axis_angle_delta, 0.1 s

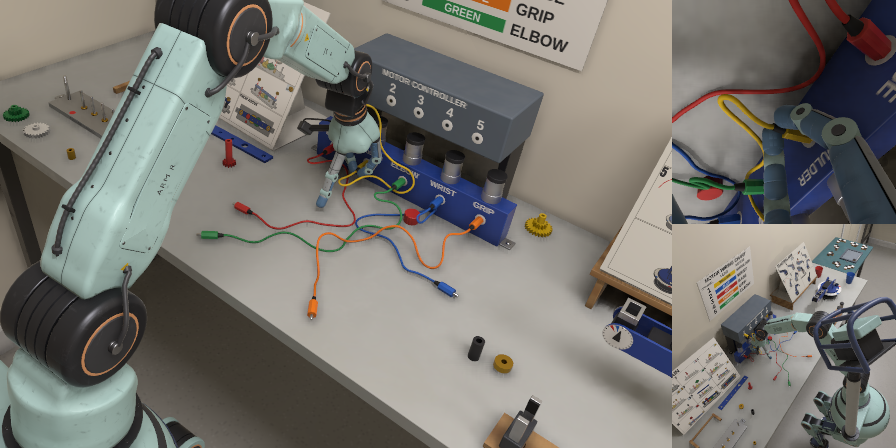R 599 49 41, 34 0 -94, 94 1 34, 77, tips 0 -117 122, 10 -6 145, -8 -6 145. Base. Camera -253 -500 729, 63 44 -64, 62 -78 8

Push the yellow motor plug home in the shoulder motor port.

position: -0.1 0.0 0.1; rotation: 0.05 -1.00 -0.03 0.7; gripper: 8.1; thumb: 0.0 -0.1 -0.1; index: 0.0 1.5 0.3; middle: -0.4 1.8 0.4
base: 0.0 0.0 0.0
